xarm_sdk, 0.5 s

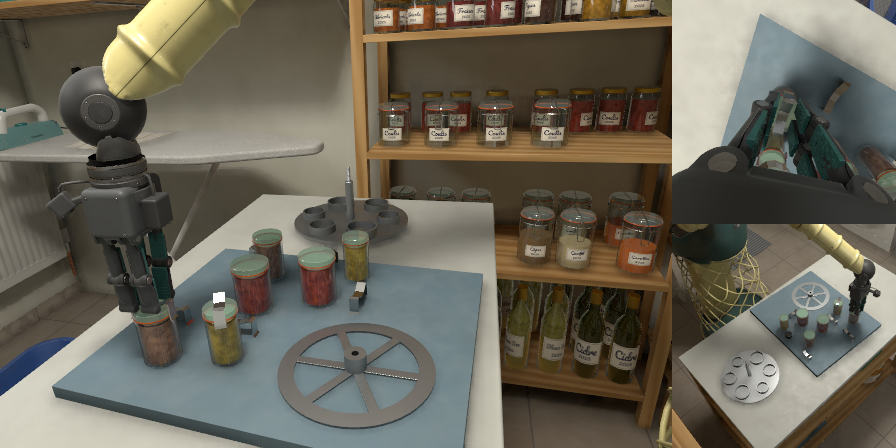R 902 -36 118, 1 0 -100, -13 -99 0, 23. Base. Camera 614 481 410, 7 -93 -37, -100 -6 -6
arm.set_servo_cartesian([901.9, -36.4, 117.8, -179.8, -0.4, -7.3])
arm.set_gripper_position(175)
base.move(0.0, 0.0, 0.0)

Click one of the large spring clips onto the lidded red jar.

arm.set_servo_cartesian([902.8, -39.1, 126.1, -179.8, -0.3, -7.8])
arm.set_gripper_position(179)
